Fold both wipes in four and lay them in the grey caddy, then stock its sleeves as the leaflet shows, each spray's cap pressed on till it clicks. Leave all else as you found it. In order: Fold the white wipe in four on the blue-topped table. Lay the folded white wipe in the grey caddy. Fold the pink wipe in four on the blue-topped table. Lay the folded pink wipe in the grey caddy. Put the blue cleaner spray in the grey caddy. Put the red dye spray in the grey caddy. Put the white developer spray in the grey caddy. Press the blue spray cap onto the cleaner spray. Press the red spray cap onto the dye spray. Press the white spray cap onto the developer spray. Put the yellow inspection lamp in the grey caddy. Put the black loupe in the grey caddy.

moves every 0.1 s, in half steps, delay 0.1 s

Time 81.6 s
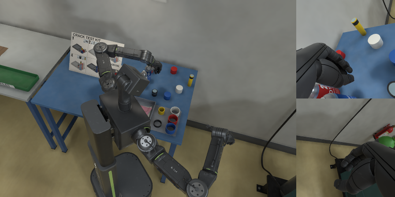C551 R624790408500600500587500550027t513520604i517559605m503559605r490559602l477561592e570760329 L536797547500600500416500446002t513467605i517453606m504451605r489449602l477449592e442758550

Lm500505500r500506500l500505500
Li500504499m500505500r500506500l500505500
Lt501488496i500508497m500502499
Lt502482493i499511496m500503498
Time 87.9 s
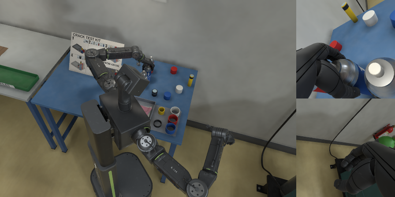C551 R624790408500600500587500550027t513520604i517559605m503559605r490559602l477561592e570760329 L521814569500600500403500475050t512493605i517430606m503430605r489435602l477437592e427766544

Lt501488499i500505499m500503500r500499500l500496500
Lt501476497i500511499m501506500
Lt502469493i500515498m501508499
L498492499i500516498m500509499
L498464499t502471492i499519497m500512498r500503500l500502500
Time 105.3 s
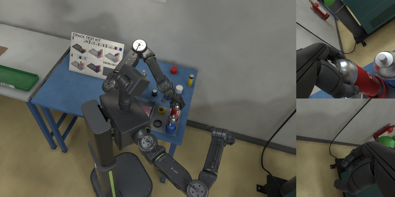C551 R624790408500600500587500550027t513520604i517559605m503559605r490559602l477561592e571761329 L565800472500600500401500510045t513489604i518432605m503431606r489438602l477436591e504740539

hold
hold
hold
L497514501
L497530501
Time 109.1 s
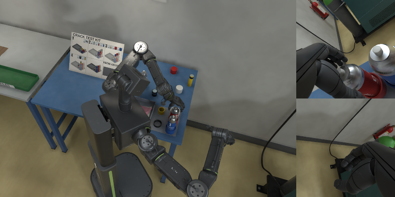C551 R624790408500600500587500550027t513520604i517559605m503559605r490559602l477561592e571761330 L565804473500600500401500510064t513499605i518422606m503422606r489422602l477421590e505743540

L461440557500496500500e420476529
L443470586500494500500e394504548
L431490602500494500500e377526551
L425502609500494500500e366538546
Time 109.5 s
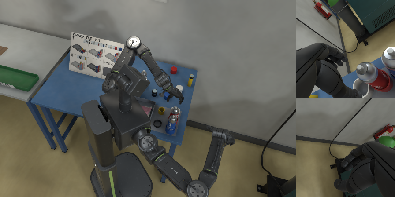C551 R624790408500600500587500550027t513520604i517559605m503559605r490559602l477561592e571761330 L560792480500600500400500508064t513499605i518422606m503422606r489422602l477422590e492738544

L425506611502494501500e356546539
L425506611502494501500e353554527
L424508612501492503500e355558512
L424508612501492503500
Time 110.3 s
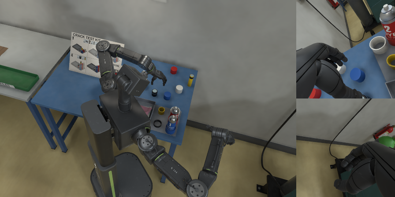C551 R624790408500600500587500550027t513520604i517559605m503559605r490559602l477561592e571761330 L536793519500600500400500500064t513499605i518422606m503422606r489422602l477422590e444756550

L424508612501492503500
L424508612499492502500
L425506609502494501500
L435506598502494501500e453536467
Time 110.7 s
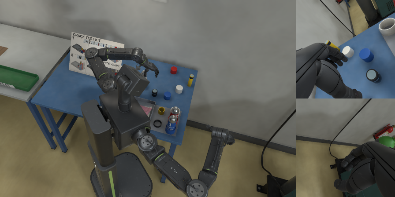C551 R624790408500600500587500550027t513520604i517559605m503559605r490559602l477561592e571761330 L523794538500600500400500496064t513499605i518422606m503422606r489422602l477422590e427766544

L445504580502494501500e469528477
L465504552e488518488
hold
hold
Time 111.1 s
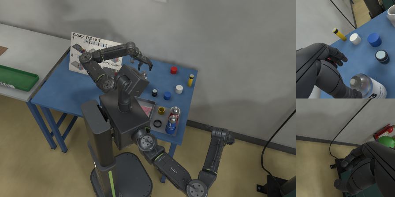C551 R624790408500600500587500550027t513520604i517559605m503559605r490559602l477561592e571761330 L514795553501600500400501493064t513499605i518422606m503422606r489422602l477422590e420772539

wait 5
L499498497
hold
hold
hold
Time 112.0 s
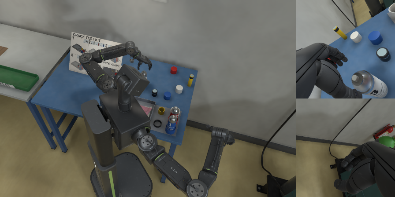C551 R624790408500600500587500550027t513520604i517559605m503559605r490559602l477561592e571761330 L513795554500600500400500493064t513499605i518422606m503422606r489422602l477422590e420772539

L499522497
L499548497t500498500i500501500m501502500r500504500l500503501
L496568498t500496500i500503500m501505500r500506500l500505501
L496572498t500496500m500505500r500506500l500505501
L496570498t500496500i500503500m500505500r500506500l499503500
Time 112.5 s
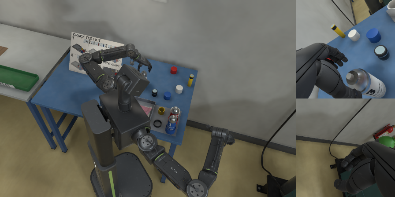C551 R624790408500600500587500550027t513520604i517559605m503559605r490559602l477561592e571761330 L514802553500600500400500493061t513497605i518423606m504424606r489425602l478426592e419772538

L498562499t500496500i500503500m500505500r500505500l499501499
L498540499t500496500m500505500r500505500l499499499
L498518499t500496500i500503500m500505500r500505500l499498498
Lt500496500i500503500m500500499r500505500
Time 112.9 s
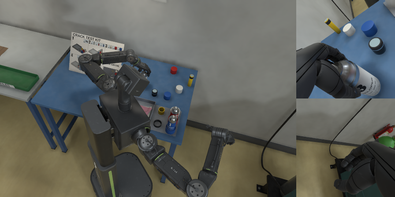C551 R624790408500600500587500550027t513520604i517559605m503559605r490559602l477561592e571761330 L513813553500600500400500493052t513493605i518427606m503430606r489432602l478432593e418772537

Lt500501500r500505500
Li500503500m500499500r500505500l500502499
Li500503500r500505500l500505500
Li500503500r500505500l500506500
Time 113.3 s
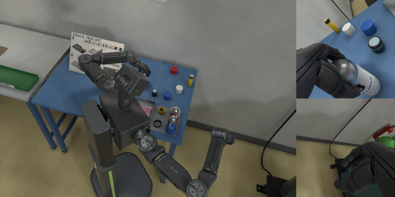C551 R624790408500600500587500550027t513520604i517559605m503559605r490559602l477561592e571761330 L513813553500600500400500493050t513492605i518430606m503430605r489438602l477431591e417773537

Li500504500r500499500l500506500
Li500505500l500506500
Lt500494500i500502500m500502500r500496500l500498500
Lt501481498i500507499m500505499
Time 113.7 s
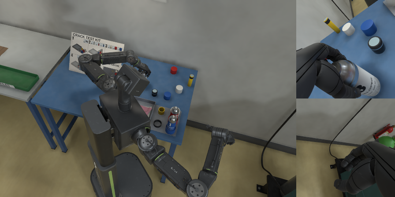C551 R624790408500600500587500550027t513520604i517559605m503559605r490559602l477561592e571761330 L513813553500600500400500493050t513494605i518433606m503430605r489439602l477439591e417773537

L498500499t502470494i499513497m500508498
Lt502470493i499517496m500508498r501502500
Lt502470493i499521496m500511498r501504499l500501500
Ll500503500
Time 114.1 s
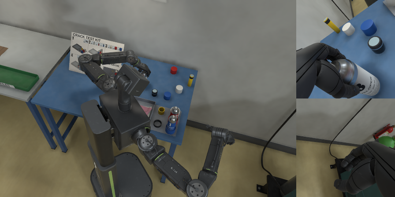C551 R624790408500600500587500550027t513520604i517559605m503559605r490559602l477561592e571761330 L513814553500600500400500493045t513489604i518431605m503431605r489437602l477435591e417773537

hold
Lt502470492
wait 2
L498462499e507506503
L503428495
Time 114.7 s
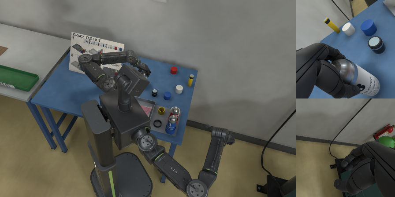C551 R624790408500600500587500550027t513520604i517559605m503559605r490559602l477561592e571761330 L513814553500600500400500493045t513489604i518432605m503432605r490438602l477438591e417772537

L520406476
L541412450
L564440424
L580468407
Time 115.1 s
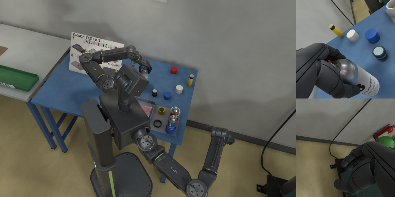C551 R624790408500600500587500550027t513520604i517559605m503559605r490559602l477561592e571761330 L516801550500600500400500493045t513489604i518432605m503432605r490438602l477438591e421771539

L589490398
L590496396
L591496394
L591496394e629432535
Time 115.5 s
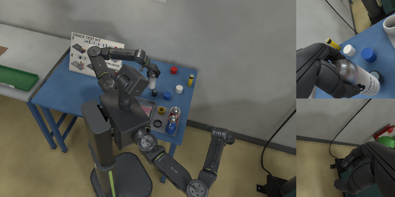C551 R624790408500600500587500550027t513520604i517559605m503559605r490559602l477561592e571761330 L531797534500600501400500492045t513489604i518432605m503432605r490438602l477438591e434762547

L591496394e641428523
L591496394
L591496394
L591496394498502499500
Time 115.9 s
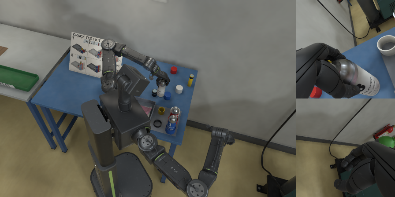C551 R624790408500600500587500550027t513520604i517559605m503559605r490559602l477561592e571761330 L546797516500600501400500492045t513489604i518432605m503432605r490438602l477438591e458750552

L593496395
L589498398e648464461
L575510414e625476459
L554522435
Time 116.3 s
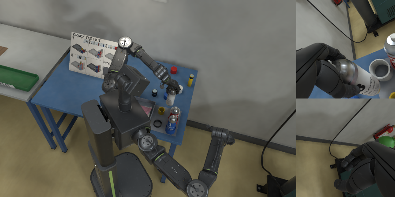C551 R624790408500600500587500550027t513520604i517559605m503559605r490559602l477561592e571761330 L562796498499600500400499493045t513489604i518432605m503432605r490438602l477438591e484743548

L530522463
hold
hold
hold
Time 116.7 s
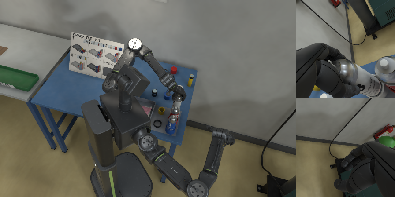C551 R624790408500600500587500550027t513520604i517559605m503559605r490559602l477561592e570761329 L570800489499600500400499493045t513489604i518432605m503432605r490438602l477438591e496742544

Lt501470492m502510498r500502500
hold
hold
hold
